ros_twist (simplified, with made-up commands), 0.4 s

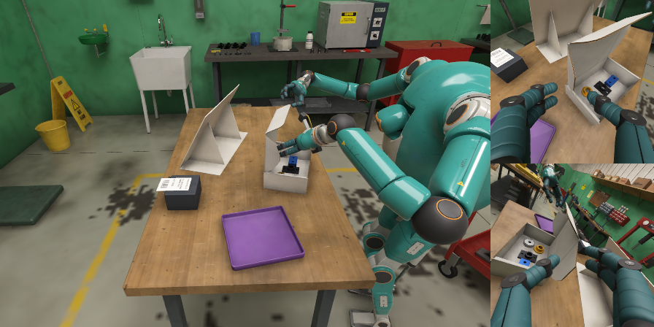R 528 -217 1044, 25 95 -18, 78 -9 62, 38, tips 0 -28 145, 12 27 147, -12 27 147. L 479 183 1029, 58 -53 -62, -67 -74 0, 44, tips 0 31 145, 12 -30 147, -12 -30 147. Base. Camera 415 1014 1495, 21 -81 -54, -97 -24 -2

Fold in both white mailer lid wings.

right_twist: {linear: {x: 0.013, y: -0.038, z: -0.028}, angular: {x: -0.02, y: 0.68, z: -0.26}}
right_gripper: {position: 0.038}
right_thumb: {thumb_x: 0.000, thumb_y: 0.000, thumb_z: 0.000}
right_index: {index_x: 0.000, index_y: 0.000, index_z: 0.000}
right_middle: {middle_x: 0.000, middle_y: 0.000, middle_z: 0.000}
left_twist: {linear: {x: 0.000, y: 0.000, z: 0.000}, angular: {x: 0.00, y: 0.00, z: 0.00}}
left_gripper: {position: 0.044}
left_thumb: {thumb_x: 0.000, thumb_y: 0.000, thumb_z: 0.000}
left_index: {index_x: 0.000, index_y: 0.000, index_z: 0.000}
left_middle: {middle_x: 0.000, middle_y: 0.000, middle_z: 0.000}
cmd_vel: {linear: {x: 0.000, y: 0.000}, angular: {z: 0.000}}
